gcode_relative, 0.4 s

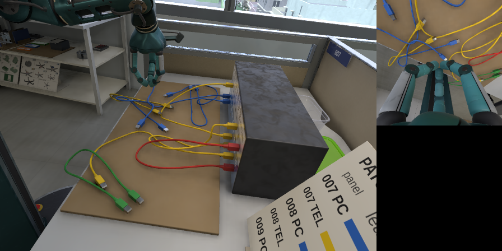R 335 -115 151, 0 -1 -100, -68 -73 0, 4, tips 0 -11 152, 9 5 152, -9 5 152. Base. Camera 35 -687 442, 52 64 -57, 81 -59 7

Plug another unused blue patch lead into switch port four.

G91 G1 X1.3 Y2.8 Z-12.7 A-0.4 B5.1 C6.3 S20.3
M100 (thumb) 0.0 -9.2 -0.2
M100 (index) 7.5 4.6 0.0
M100 (middle) -7.3 4.8 -0.1
